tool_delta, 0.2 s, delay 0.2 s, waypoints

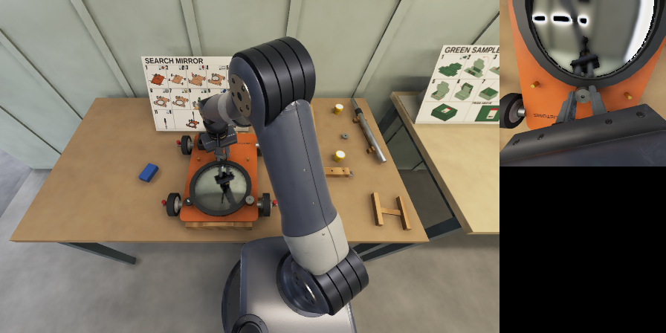R -101 633 457, 0 100 0, -91 0 -41, 26. Base. Head 0 57. Camera 716, 0 84 54, 100 0 0

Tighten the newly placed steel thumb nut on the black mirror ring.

R499501500500499603474 B500500500
